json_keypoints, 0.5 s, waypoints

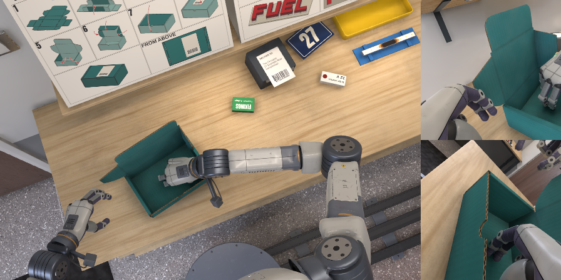R 457 -30 19, 18 -2 -98, 28 96 3, 48, tips 14 15 124, 24 78 126, 6 79 125, -10 40 66, -21 39 59. L 457 192 130, 2 -47 -88, -85 45 -26, 50, tips 15 -14 124, 24 -79 125, 6 -79 125, -10 -40 66, -21 -39 59. Base. Camera 220 -25 1332, 22 -11 -97, -48 -87 -1
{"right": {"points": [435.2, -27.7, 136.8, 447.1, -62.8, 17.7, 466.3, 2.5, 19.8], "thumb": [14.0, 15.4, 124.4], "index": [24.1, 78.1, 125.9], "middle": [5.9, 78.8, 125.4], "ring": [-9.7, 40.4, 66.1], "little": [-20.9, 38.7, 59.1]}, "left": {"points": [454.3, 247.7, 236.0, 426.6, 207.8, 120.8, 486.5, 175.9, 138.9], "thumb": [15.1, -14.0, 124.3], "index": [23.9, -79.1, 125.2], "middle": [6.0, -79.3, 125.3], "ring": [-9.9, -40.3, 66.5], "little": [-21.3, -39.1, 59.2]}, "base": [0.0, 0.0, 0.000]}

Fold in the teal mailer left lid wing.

{"right": {"points": [435.2, -32.0, 118.6, 447.4, -63.6, 0.4, 462.6, -12.7, 0.3], "thumb": [20.8, 15.4, 124.4], "index": [23.6, 69.1, 124.7], "middle": [5.8, 79.0, 125.4], "ring": [-9.9, 40.6, 65.9], "little": [-20.7, 38.7, 59.1]}, "left": {"points": [456.7, 288.2, 230.5, 444.7, 210.4, 133.4, 513.4, 222.4, 140.6], "thumb": [15.2, -14.1, 124.3], "index": [23.7, -79.2, 125.9], "middle": [5.9, -78.7, 125.3], "ring": [-9.9, -40.3, 66.2], "little": [-20.7, -39.5, 59.0]}, "base": [0.0, 0.1, 0.000]}
